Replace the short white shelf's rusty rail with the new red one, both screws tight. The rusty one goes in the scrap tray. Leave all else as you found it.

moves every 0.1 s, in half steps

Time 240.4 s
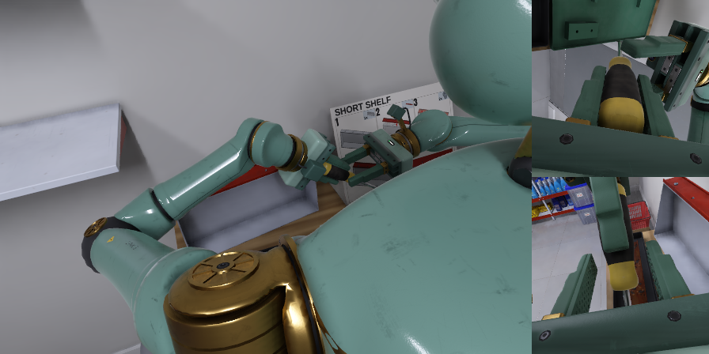C541 R533613377407524471470500595049e651591369 L532612378574562526559421519029e432597326

R499500498500500500466
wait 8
R497500499
hold
hold
hold
L502498499499500498532
hold
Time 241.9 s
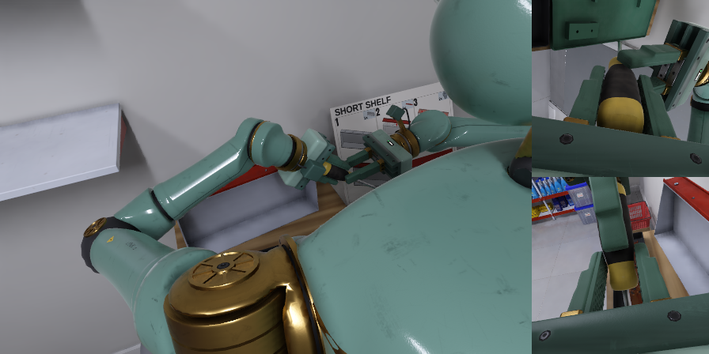C541 R532613377407524470469500595028e651591369 L532612378575562526559421519046e432597326

R499498498 L502500499500500500500
hold
L496496497
L488490495
L476480490
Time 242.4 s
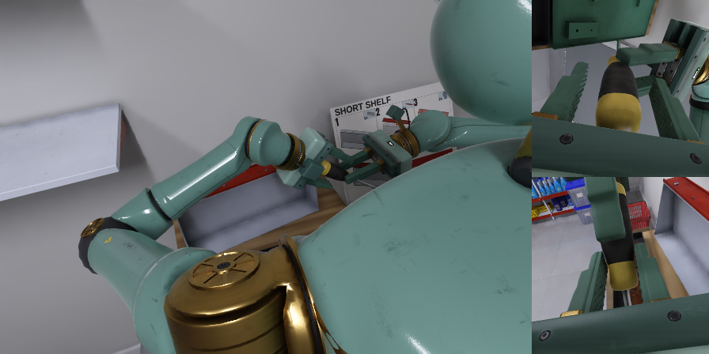C541 R532613377407524470470500595028e650591369 L531611377575562526559421519061e432597325

L460468486
R502500499 L448458481
R504502500 L439450477
R517508502501500497500 L444452478
R535520506503500494500 L455462484
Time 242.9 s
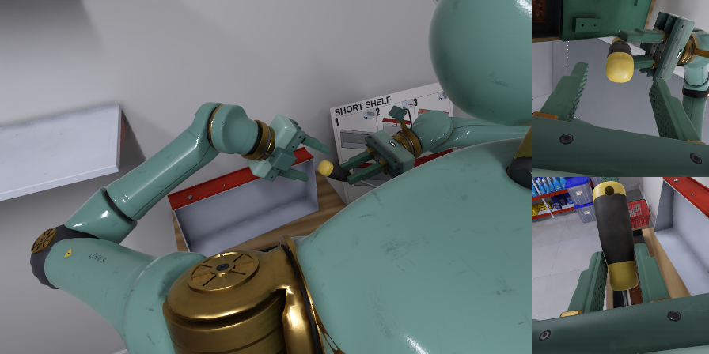C541 R535615377408525471470500595028e652590368 L516599372575561526558421519061e422589317

R559536511505500488500 L471476489
R580550517505500484500 L484486493
R597558522505500481500
R604562522507498480500
R606564521506498478500
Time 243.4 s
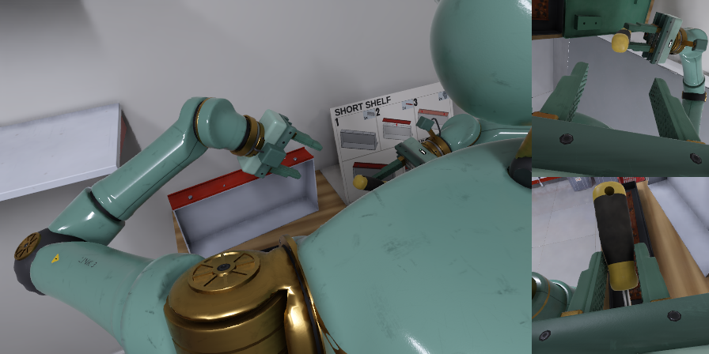C541 R558629382413541472469499595028e662586360 L513597371575561526558421519061e420587313

R607564523506500478500
R607564523506500478500
R607564523506500478500
R607564523506500478500
R607564523506498478500
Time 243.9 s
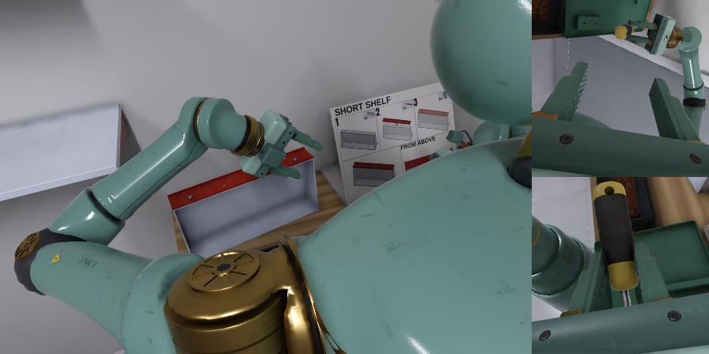C541 R584645387422557475469499595028e669582352 L513597371575561526558421519061e420587313

R607564523506498478500e509490491
R608564522506500478500e506492494
R604562522507500480500
R594560521506500483500
R579558518504500486500
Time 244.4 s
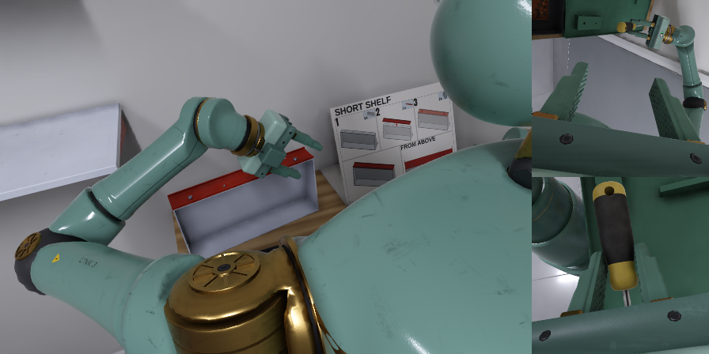C541 R613663393434571478468500595028e671582350 L513597371575561526558421519061e420587314

R561556514503500489500
R542548513
R525538509
R515532506
R508526502
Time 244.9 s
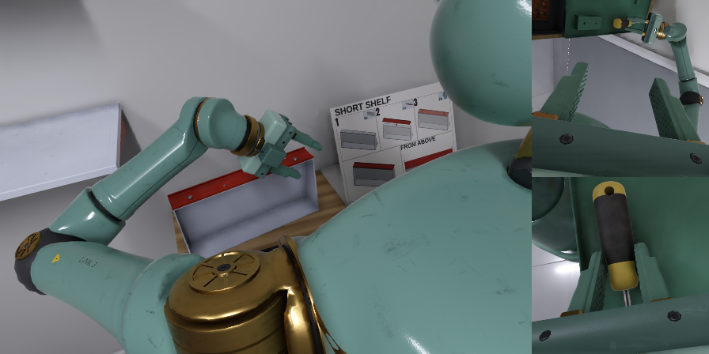C541 R622674396436574478467500595028e667587353 L513597371575561526558421519061e420587314

R504520500
R500516500
R500510500
hold
R500502500
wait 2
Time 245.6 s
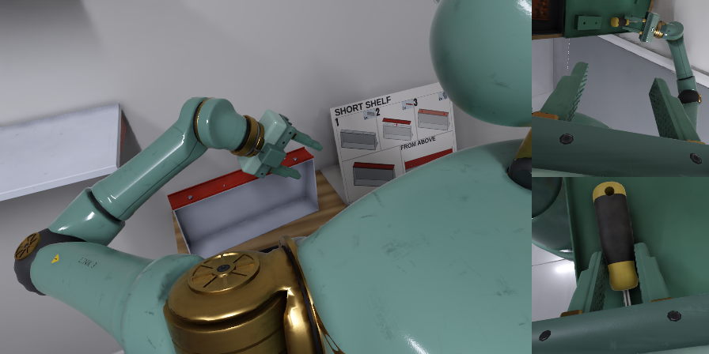C541 R622677396436574478468500595028e666589353 L513597371575561526558421519061e420587314

R500502500502500499518
hold
hold
hold
R499494498
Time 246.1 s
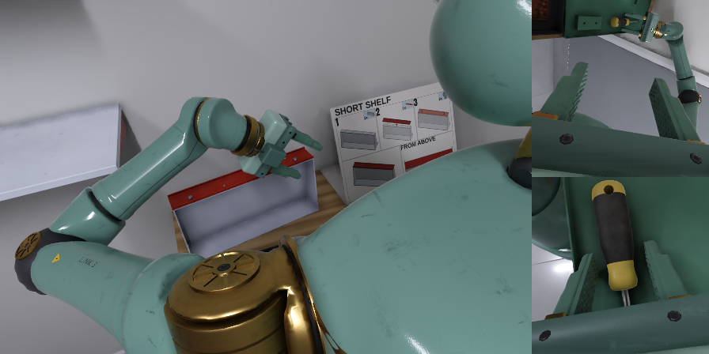C541 R622678396437575479468499595046e666589353 L513597371575561526558421519061e420587314

R501488497
R502476499
R500460500
R497446499
R496436497
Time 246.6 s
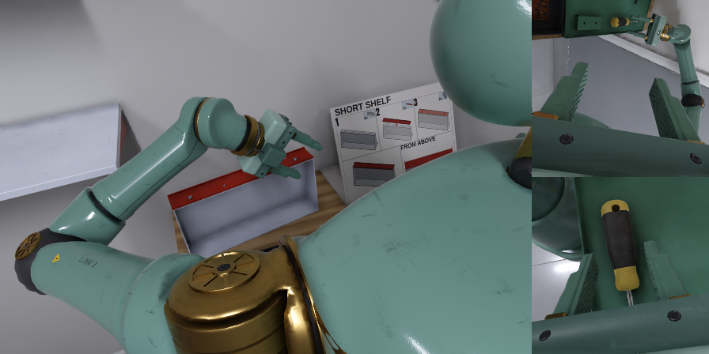C541 R622668396437575479468499595046e669585351 L513597371575561526558421519061e420587314

R493428495
R489422492
R486420492
R484422493
R487434493
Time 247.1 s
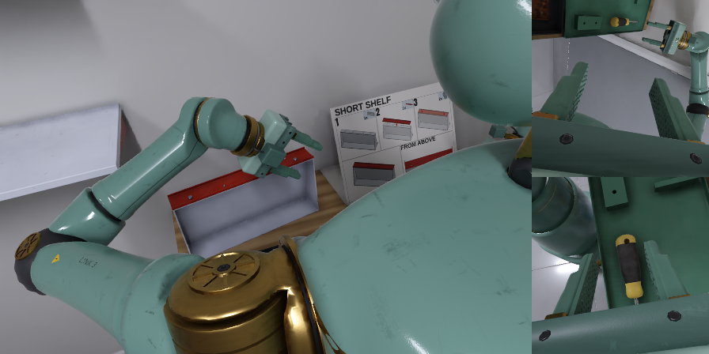C541 R619649395437575479468499595046e675575345 L513597371575561526558421519061e420587314

R490454494
R494474497
R497488499
hold
hold
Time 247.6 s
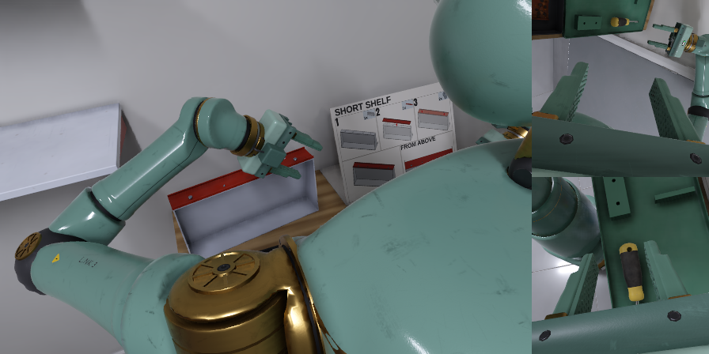C541 R618642394437574479468499595046e676573343 L513597371575561526558421519061e420587314

R499500498
hold
hold
hold
hold
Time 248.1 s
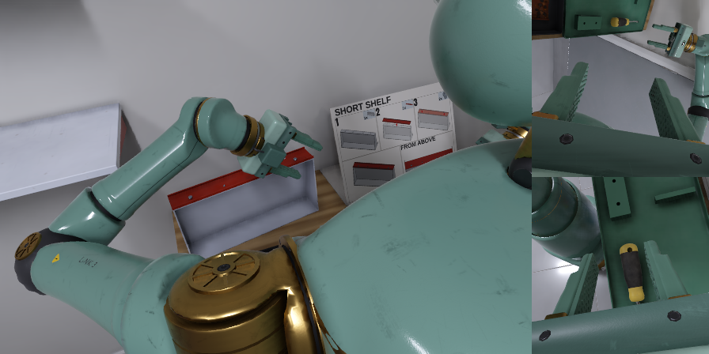C541 R617642394436574479468499595046e676573343 L513597371575561526558421519061e420587314

hold
hold
hold
hold
hold
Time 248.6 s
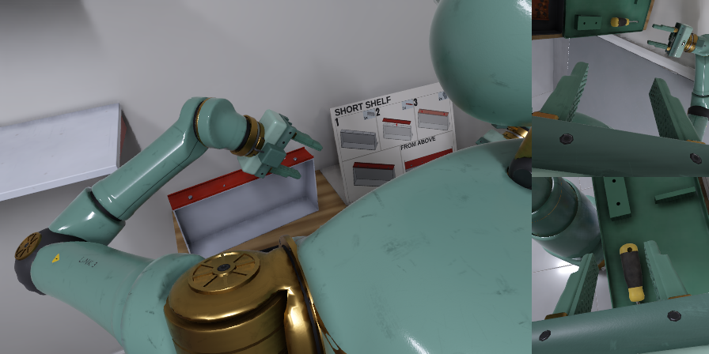C541 R617642394436574479468499595046e676573343 L513597371575561526558421519061e420587314

done
